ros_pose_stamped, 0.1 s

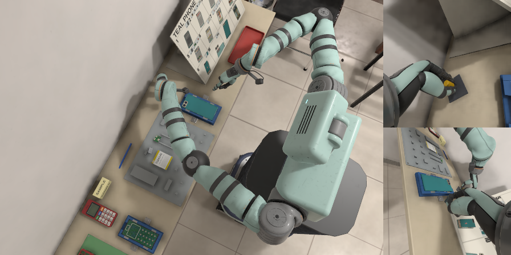R 420 -203 66, 0 0 -100, 79 62 1, 0, tips 26 68 77, 18 89 104, 4 34 54. L 654 -108 16, 0 -1 -100, -71 70 -1, 6, tips 12 -28 104, 20 -46 106, 5 -47 105. Base. Camera 305 344 1257, 13 -26 -96, -90 -44 0
right_pose: {position: {x: 0.4203, y: -0.2032, z: 0.0656}, orientation: {x: 0.437, y: 0.899, z: 0.003, w: 0.001}}
right_gripper: {position: 0.0000}
right_thumb: {thumb_x: 0.0265, thumb_y: 0.0676, thumb_z: 0.0769}
right_index: {index_x: 0.0178, index_y: 0.0891, index_z: 0.1042}
right_middle: {middle_x: 0.0044, middle_y: 0.0339, middle_z: 0.0537}
left_pose: {position: {x: 0.6539, y: -0.1082, z: 0.0156}, orientation: {x: -0.385, y: 0.923, z: -0.004, w: 0.001}}
left_gripper: {position: 0.0059}
left_thumb: {thumb_x: 0.0122, thumb_y: -0.0279, thumb_z: 0.1043}
left_index: {index_x: 0.0202, index_y: -0.0458, index_z: 0.1059}
left_middle: {middle_x: 0.0049, middle_y: -0.0469, middle_z: 0.1052}
base: {forward: 0.0000, left: 0.0000, turn_left: 0.000}

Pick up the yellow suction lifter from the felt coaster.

right_pose: {position: {x: 0.4203, y: -0.2033, z: 0.0656}, orientation: {x: 0.438, y: 0.899, z: 0.003, w: 0.001}}
right_thumb: {thumb_x: 0.0265, thumb_y: 0.0686, thumb_z: 0.0749}
right_index: {index_x: 0.0178, index_y: 0.0890, index_z: 0.1043}
right_middle: {middle_x: 0.0044, middle_y: 0.0334, middle_z: 0.0536}
left_pose: {position: {x: 0.6549, y: -0.1086, z: 0.0176}, orientation: {x: -0.385, y: 0.923, z: -0.004, w: 0.001}}
left_gripper: {position: 0.0000}
left_thumb: {thumb_x: 0.0136, thumb_y: -0.0411, thumb_z: 0.0997}
left_index: {index_x: 0.0182, index_y: -0.0378, index_z: 0.1029}
left_middle: {middle_x: 0.0045, middle_y: -0.0416, middle_z: 0.1025}
base: {forward: 0.0000, left: -0.0001, turn_left: 0.000}
